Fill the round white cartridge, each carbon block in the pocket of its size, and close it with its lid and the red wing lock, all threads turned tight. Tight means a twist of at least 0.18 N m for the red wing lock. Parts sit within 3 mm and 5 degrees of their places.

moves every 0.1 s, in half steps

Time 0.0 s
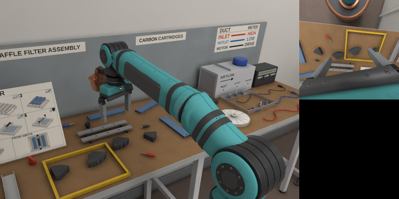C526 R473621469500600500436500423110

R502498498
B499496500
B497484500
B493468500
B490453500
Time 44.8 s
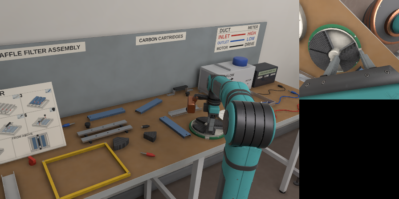C526 R582672538499600500489499401060

R500512498
R500512498
R500512498
R500508498
R500504498500500500510
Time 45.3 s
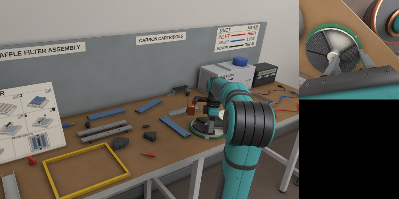C526 R582675538499600500489500401060

R502500498500500500504
hold
hold
hold
hold
R500482496
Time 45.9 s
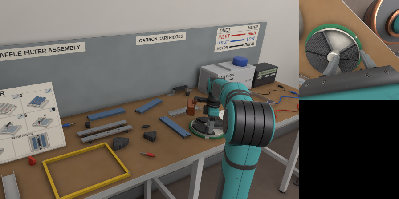C526 R582675538499600499489499401064

R498462496502502500500
R486428494502512500500
R468406493500526500512
R428412488500546500500
R390432483500566500500
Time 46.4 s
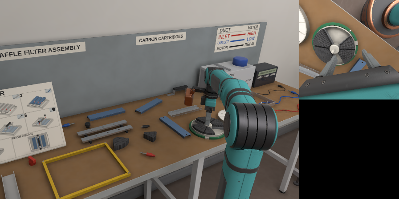C526 R575661537499600500473500404076

R357462477500582500500
R345482476500592500500
R341494476500598500500
R341500476500602500500
R341500474500604502500
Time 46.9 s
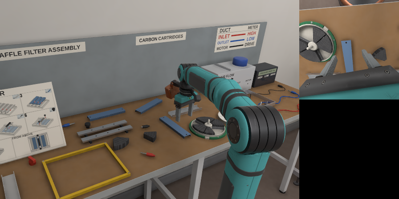C526 R544658533501600500420501440076

R341500474500604502500
R341502476500600502500
R343510476500596502500
R359534479500586502500
R384556481500576502500
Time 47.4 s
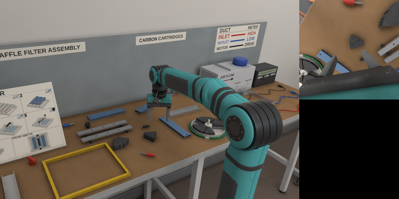C526 R513661528501600500400501504076

R426566488500554502500
R462560493500534502500
R488538496500516502500
hold
R500502498500502500500
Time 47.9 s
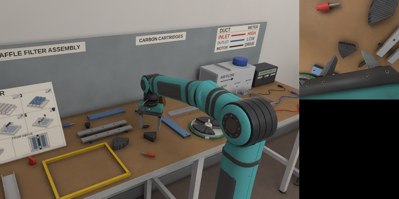C526 R506670527500600500403500524076

R500498498
hold
hold
R504512490
R506524484500502500500
R506534484
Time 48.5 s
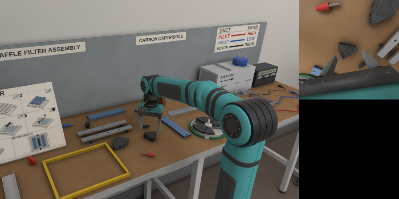C526 R507672526500600500403500524076

R504532490
R502526494
R502518496
R500510498
hold
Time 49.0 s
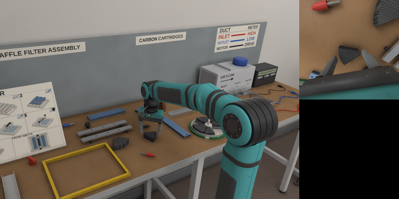C526 R507677525500600500403500525076

hold
R502498498500500500474
hold
hold
hold
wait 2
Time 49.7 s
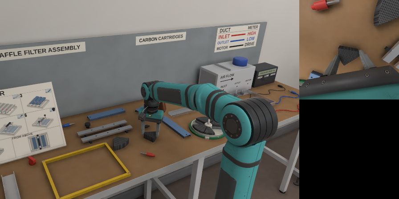C526 R507678525500600500403500525060

R500480498
R500460498500498500500
R506424500500486500500
R514396506500466500500
R536390515500436500500
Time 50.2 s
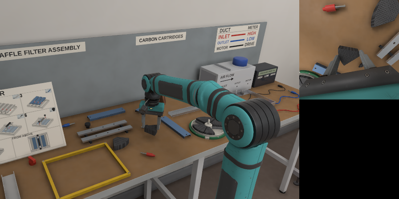C526 R508666526500600500401500515060

R559402527500412500500
R579434534500394500500
R589458540500388500500
R591480542500384500500
R591490542502384500500
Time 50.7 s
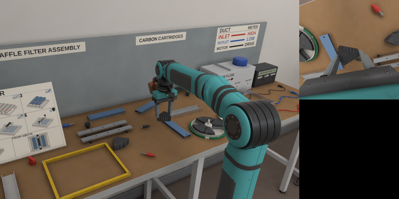C526 R524654533500600500417500444060

R589498540502384500500
R589498540502384500500
R587498538500384498500
R587498540500384498500
R587498538500384498500
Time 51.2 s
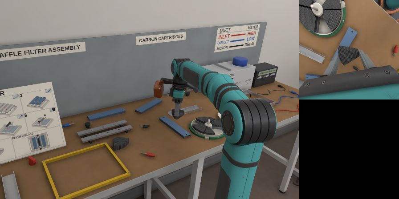C526 R542655542500600500485500401060

R587496540500384500500
R589498540500384500500
R593500542500384500500
R597504544502384498500
R597514544502386498500
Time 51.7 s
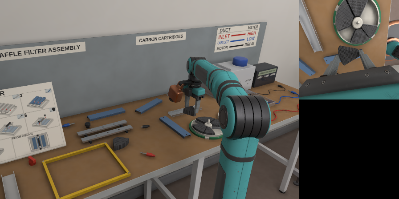C526 R560655551499600500562501422060

R585542538502396498500
R567568530500414498500
R542576517500444498500
R520564506500470498500
R506538500
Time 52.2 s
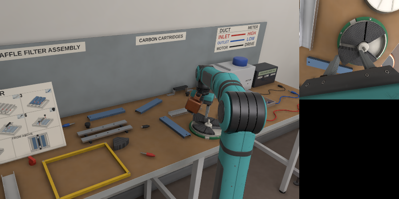C526 R571668556500600500591500459060

R500516496
hold
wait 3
R500500498
R502504498
R502508498
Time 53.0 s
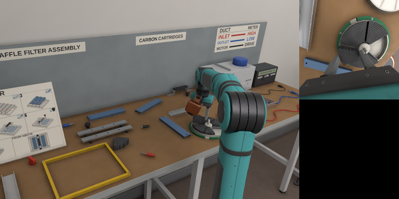C526 R571670556500600500592500460060

R502510496
R500512496
R500512496
R500512498
R500512498
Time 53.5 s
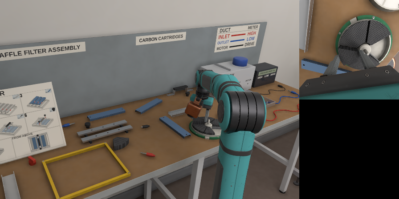C526 R571673556500600500592500460060

R500512498
R500512498
hold
R500504498500500500510
R500500498500500500504
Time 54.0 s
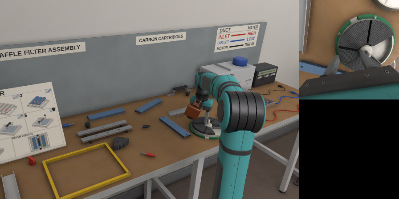C526 R571675556500600500592500460070

hold
hold
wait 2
R500480496
R498460496
R484424490500502500500
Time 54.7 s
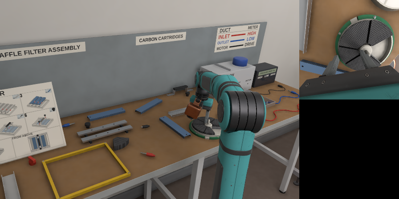C526 R571673556500600500592500460064

R462402481500504500512
R423410462500506500500
R387436447502508500500
R360468435500510502500
R350486429500512502500
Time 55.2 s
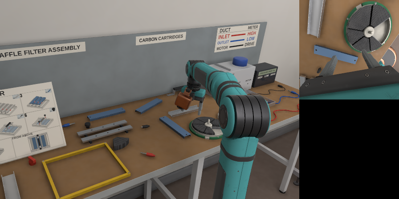C526 R555658549501600500590500456076

R346496430500512502500
R346498428500512502500
R344498428500512502500
R346498428500512502500
R344498428500512502500
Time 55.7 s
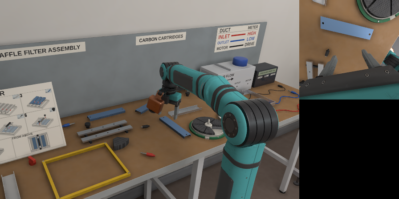C526 R524658535501600500585500448076

R344498430500512502500
R344500430500514502500
R344500430498512502500
R346502428498512502500
R348508430498510502500
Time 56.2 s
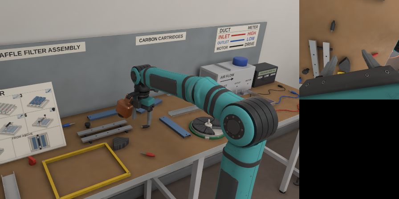C526 R493658521501600500580500440076

R362532435500510502500
R383556447500510502500
R421566464
R457560479
R486540492
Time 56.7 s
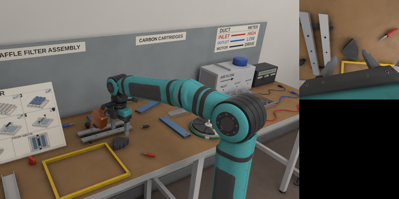C526 R471667511501600500577500436076

hold
hold
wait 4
R502498500
hold
hold
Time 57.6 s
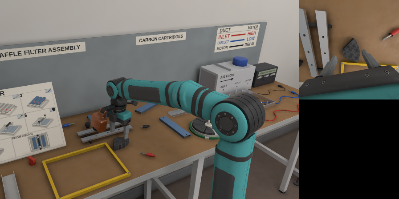C526 R471670511500600500577500436076

R504512492500506500500
R506524484500510500500
R506534484
R502534490
R502528496
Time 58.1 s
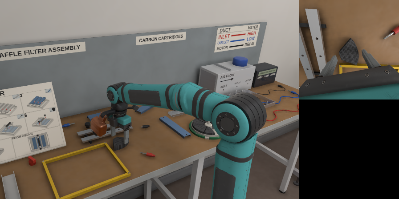C526 R472676509500600500574500432076

R500520498
hold
hold
hold
R502498498500500500474
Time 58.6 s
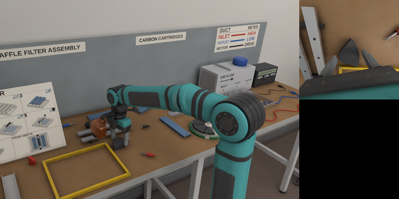C526 R471678509500600500574500432076

hold
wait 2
R500498500
hold
hold
R502482498
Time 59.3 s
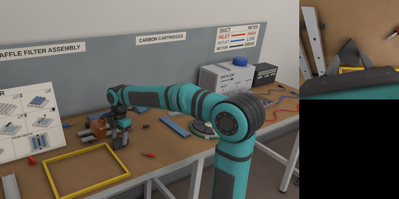C526 R471678509500600500574500432060

R502460498
R508422500
R520392504
R554384515
R593398524
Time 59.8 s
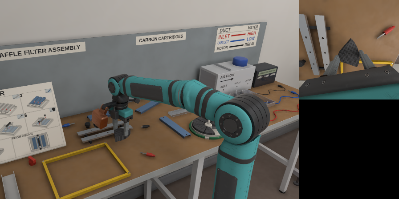C526 R474663510500600500574500433060

R629432533500498500500
R649464539
R659486540
R661496542
R661498542
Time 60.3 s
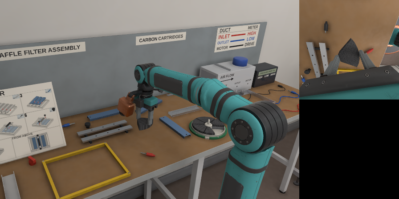C526 R502654518499600500575501433060

R661500542502498498500
R663500542
R663500542
R663500542
R661500542500498496500
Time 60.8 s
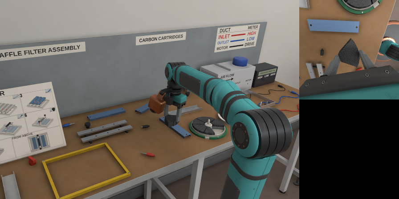C526 R535654527499600500575501434060

R663500542
R663500542
R663500542
R663500542502498498500
R661504542
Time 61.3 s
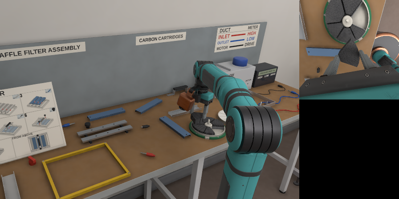C526 R567654535499600500576500435060

R657516540
R633546533
R603572526500500498500
R560580513
R528568505
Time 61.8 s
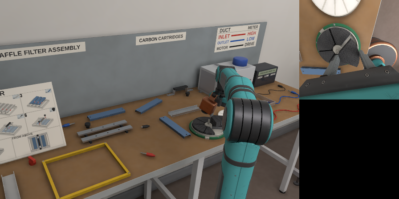C526 R592664542499600500577500436060

R508542500
hold
hold
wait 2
R500498498
R500502496
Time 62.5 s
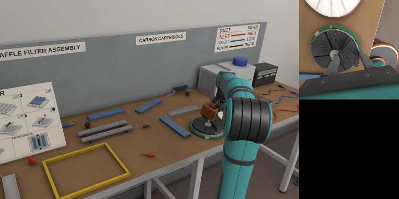C526 R593669543500600500577500436060

R500506496
R500508496
R500510498
R500512498
R500512498
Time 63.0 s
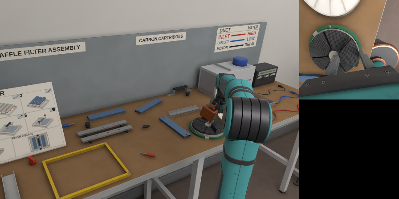C526 R593672542500600500577500436060

R500512498
R500512498
R500514498
R500510496
R500506496
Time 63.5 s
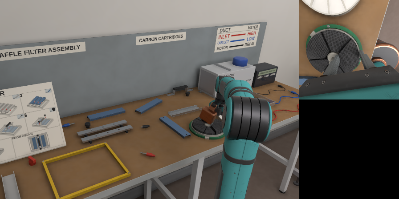C526 R593675542500600500577500436060

R500500498500500500510
R500498498500500500505
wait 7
R500496496
hold
hold
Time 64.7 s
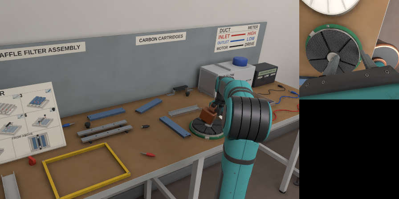C526 R593675542500600500577500436065

R500482498
R502464500
R508430508
R521408522500500500491
R547412551
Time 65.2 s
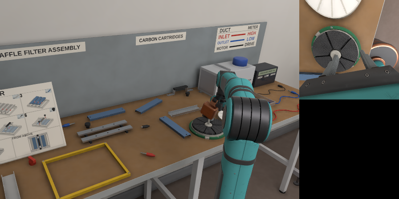C526 R594666544500600500577500436060

R574434582
R594464606
R603486616
R605498618
R603510614
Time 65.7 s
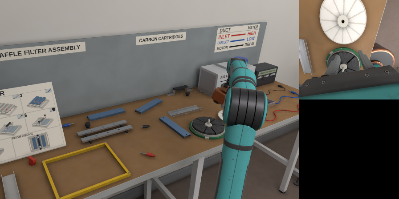C526 R611658564500600499577500436056

R592532604
R576554586
R549562555
R525554525
R508534506
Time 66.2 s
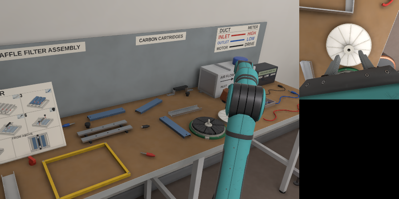C526 R626668580500600499577500436056

hold
hold
hold
hold
R500518498
R500538498
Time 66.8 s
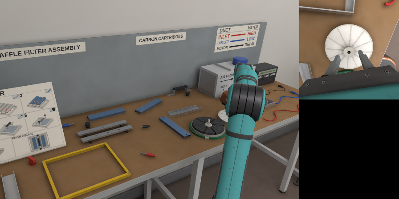C526 R626670580500600500577500436056

R500548498
R500540498
R500522498
hold
R500502496
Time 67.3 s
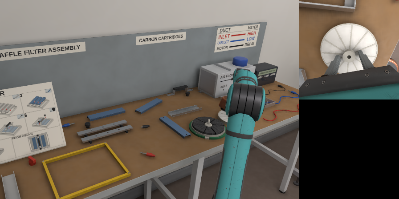C526 R626678580500600500577500436056

R500498496500500500471
hold
hold
R500498498
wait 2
R500480498
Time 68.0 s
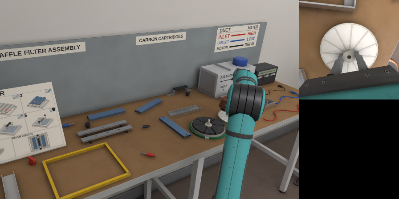C526 R626678580500600500577500436036

R498458498
R494418492
R482386484
R451380463
R417396440
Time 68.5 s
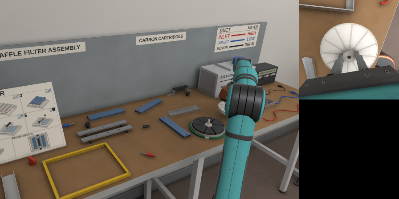C526 R622661577500600500577500436036

R386436419
R370466407
R364488401
R364502403
R372522409
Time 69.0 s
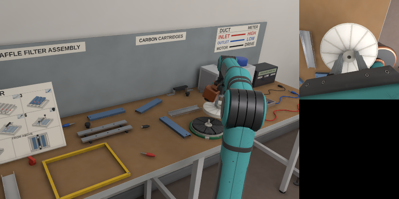C526 R595655559501600500577499436036

R390544421
R425558446
R461556471
R488538490
R498518496
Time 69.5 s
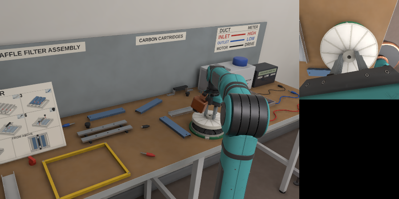C526 R583666551500600500577500436036

hold
hold
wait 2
R500500498
R500502498
R500506498
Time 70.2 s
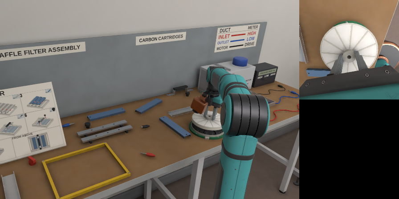C526 R583666551500600500577500436036

R500508498
R500510498
R500510498
R500512498
R500512498
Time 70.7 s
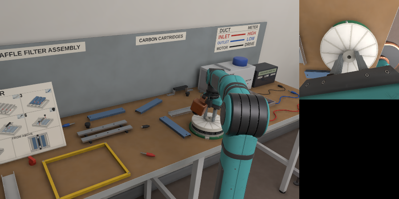C526 R583669551500600500577500436036

R502512498
R502512498
R502512496
R500512496
R500512496
